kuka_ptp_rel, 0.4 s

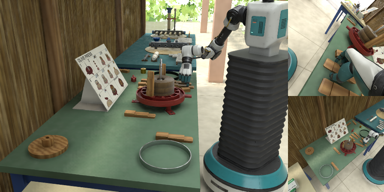R joints -12 35 128 47 -71 -19, 361 -257 15, 0 0 -100, 76 65 0, 27, tips 15 18 125, 15 75 126, 6 44 74, -10 40 66, -22 39 59. Torso joints 303. Base. Camera 1559 829 560, -57 -73 -36, -79 62 0

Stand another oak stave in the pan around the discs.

PTP_REL {A1 -0.05, A2 0.03, A3 0.05, A4 -0.01, A5 0.02, A6 0.04}
GRIP(17.1)
SET_thumb({thumb_x 0.1, thumb_y 7.7, thumb_z 0.0})
SET_index({index_x 0.0, index_y -6.8, index_z 0.0})
